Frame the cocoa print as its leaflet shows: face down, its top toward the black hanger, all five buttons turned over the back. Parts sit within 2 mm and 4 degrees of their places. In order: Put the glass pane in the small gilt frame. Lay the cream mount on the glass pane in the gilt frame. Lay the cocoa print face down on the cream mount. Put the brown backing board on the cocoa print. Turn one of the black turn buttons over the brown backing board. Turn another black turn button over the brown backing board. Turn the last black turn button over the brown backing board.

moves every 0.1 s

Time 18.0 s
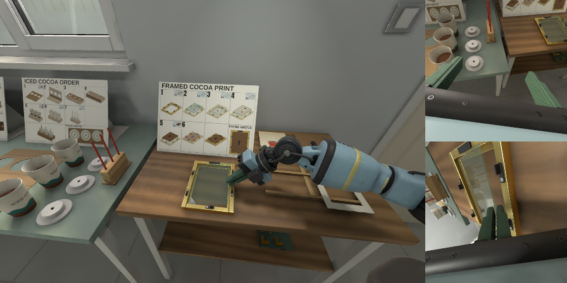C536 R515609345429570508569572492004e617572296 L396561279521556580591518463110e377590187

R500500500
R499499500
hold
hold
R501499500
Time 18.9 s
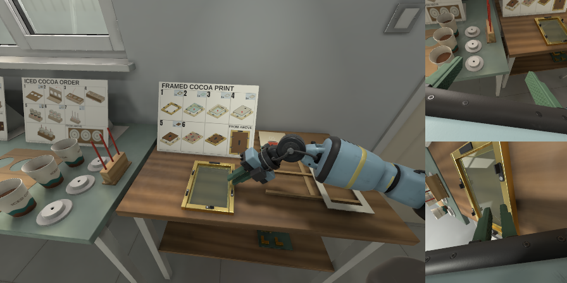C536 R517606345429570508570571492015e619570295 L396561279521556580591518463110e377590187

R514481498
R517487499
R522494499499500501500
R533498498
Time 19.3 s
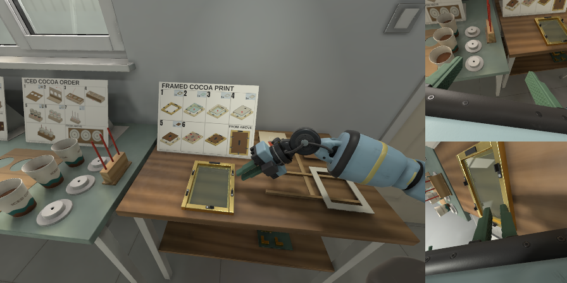C536 R525601344429570507570571492015e624566292 L396561279521556580591518463110e377590187

R544498498500500501500
R550497498
R552497498500501501500
R552497498500501501500
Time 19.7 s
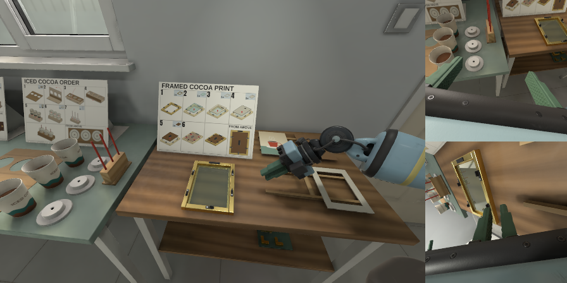C536 R546599343428569508568572491015e635557280 L396561279521556580591518463110e377590187

R552498498500500501500
R552499498500500501500
R552500498500500501500
R552500498500501501500
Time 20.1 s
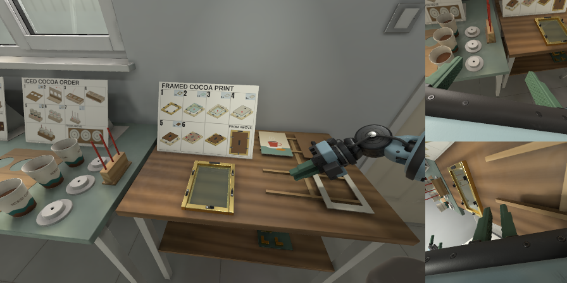C536 R568599342427568509567574491015e642546270 L396561279521556580591518463110e377590187

R552500497
R552501497500500501500
R552502498500500501500e504493488
R551503498
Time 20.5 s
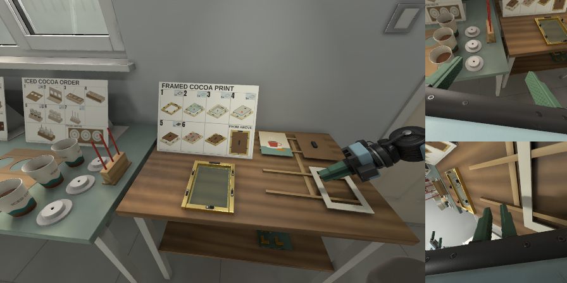C536 R591599341426566510566575491015e644539264 L396561279521556580591518463110e377590187

R552502498500500501500
R552504497
R550504497500501501500
R546507498
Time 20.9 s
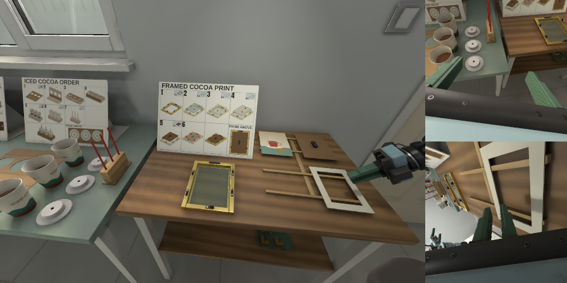C536 R613600340425565510564576491015e645539263 L396560279521556580591518463110e377589187

R538509498
R523516499
R511521500500500500500
R503520501
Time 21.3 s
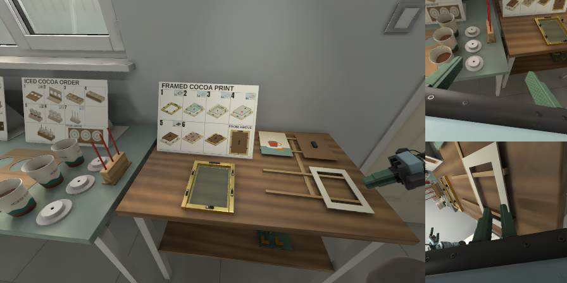C536 R624606340424564511564577491015e644543266 L396560279521556580591518463110e377589187

R500513500
R499507500
hold
hold
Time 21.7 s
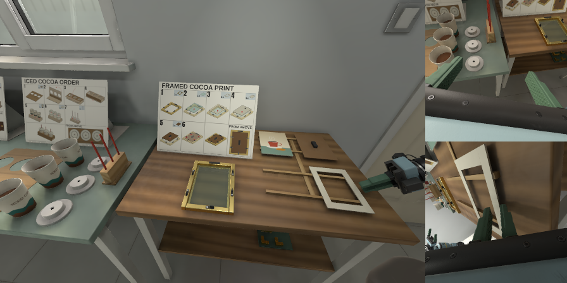C536 R624610340424564511564576491015e643545267 L396560279521556580591518463110e377589187

hold
R500500501
R499501502
R498503502
R498504502500499500500
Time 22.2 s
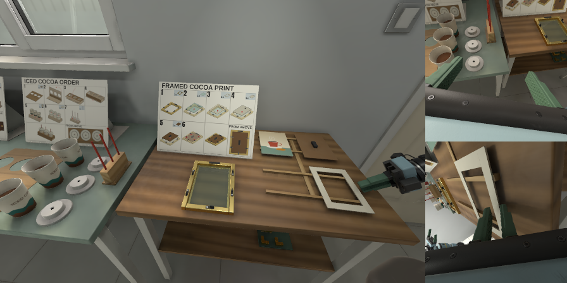C536 R624611341424564511564576491015e643545267 L396560279521556580591518463110e377589187

R498504501
R498504501
R499505500
R499505500
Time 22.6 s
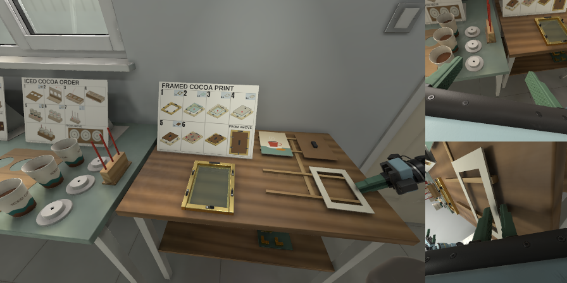C536 R623612341424564510564576491015e643547268 L396560279521556580591518463110e377589187

R499505500
R499505500
R500500500
hold
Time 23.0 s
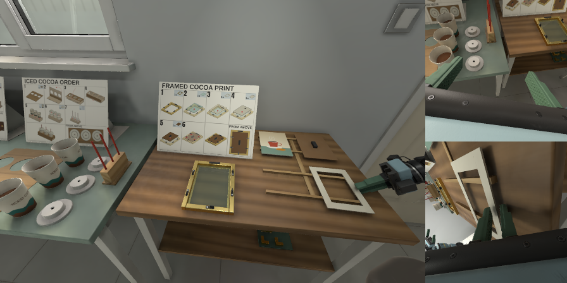C536 R623613341424564510564577491015e643547269 L396560279521556580591518463110e377589187

hold
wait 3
R497500501
R495500501
R495502501
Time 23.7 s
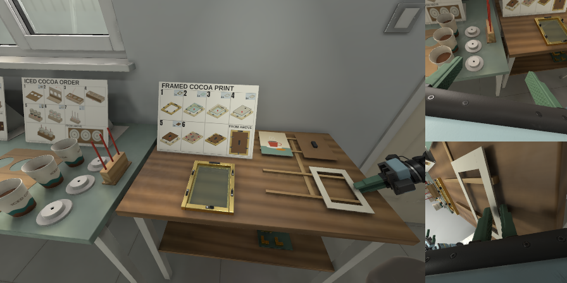C536 R622613341424564510564576491015e643547268 L396560279521556580591518463110e377589187

R498504500500500500485
R498505500
hold
hold
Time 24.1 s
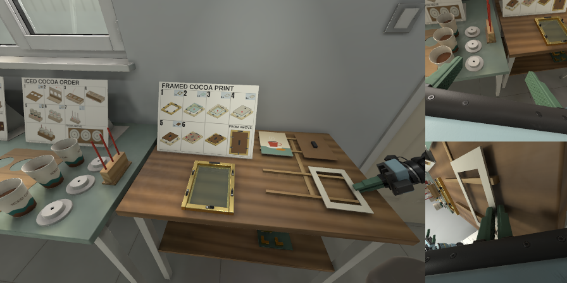C536 R622613341424564510563577492007e643547269 L396560279521556580591518463110e377589187

hold
hold
R499499500
R498494500
R497485501
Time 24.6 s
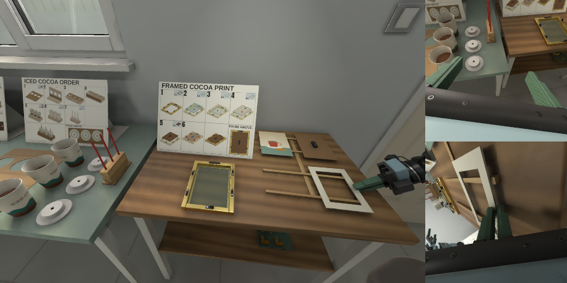C536 R621612341424564510563577492006e643546268 L396560279521556580591518463110e377589187

R495477501
R491470502
R487466503
R482462503
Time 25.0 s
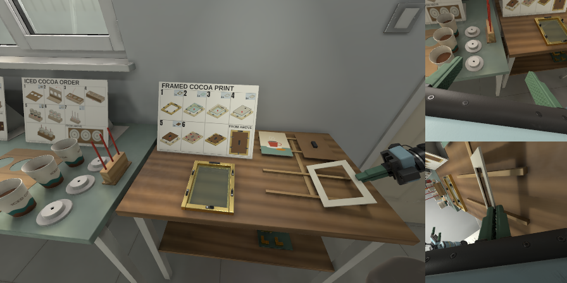C536 R617600342424564510564577491003e644541265 L396560279521556580591518463110e377589187

R478461503
R471466502
R463474502501500500500
R454484502
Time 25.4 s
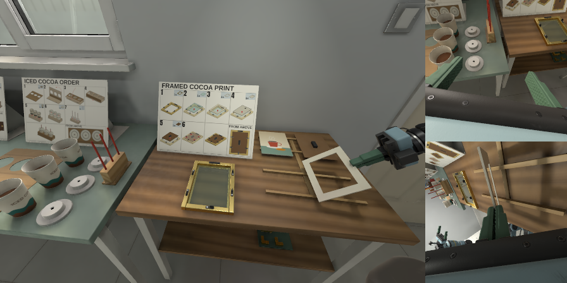C536 R607587342425565510565576491002e645536262 L396560279521556580591518463110e377589187

R447490502501500499500
R445494502
R445495502501500499500
R445496502501500499500
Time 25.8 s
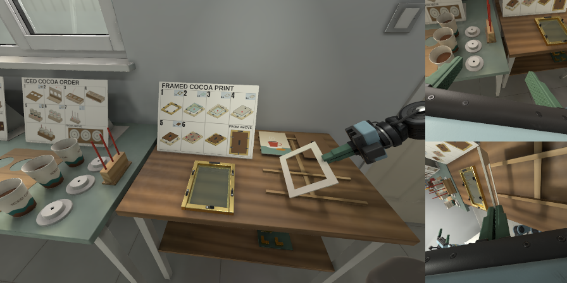C536 R581582343426567511566575492002e644537264 L396560279521556580591518463110e377589187

R445496502501500499500
R444497502
R444498502501500499500
R444498502e482531531
